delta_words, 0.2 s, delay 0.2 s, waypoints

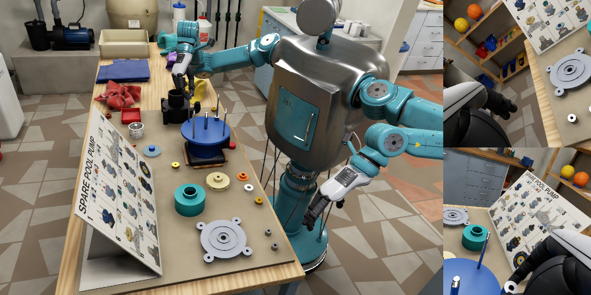R -79 490 968, 29 94 -18, -52 0 -86, 5, tips 16 33 125, 15 60 126, 7 44 66. L 291 553 507, 0 100 0, 83 0 56, 96, tips 15 12 123, 21 -106 124, 4 -106 125. Base. Camera 735, 4 59 81, 100 -7 0

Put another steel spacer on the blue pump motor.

R down 85 away 1 cw 1 close 5t499504499i501494498m500500500 L right 0 tipaway 0 B500501500
